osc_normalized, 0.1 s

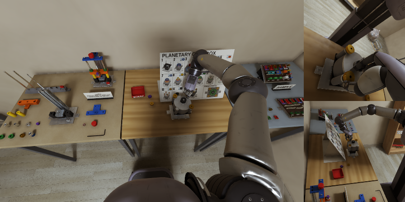R 508 -236 127, 1 0 -100, -87 49 -1, 11, tips 13 23 104, 13 55 105, 6 38 52, -8 36 46. Base. Camera 122 -6 669, 55 -4 -83, -7 -100 0

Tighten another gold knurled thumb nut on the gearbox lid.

[0.000, 0.000, 0.000, -0.002, 0.001, -0.356, 1.00, 0.000, 0.000, 0.000, 0.000, 0.000, 0.000, 0.000, 0.000, 0.000, 0.000, 0.000, 0.000, 0.000, 0.000, 0.000]
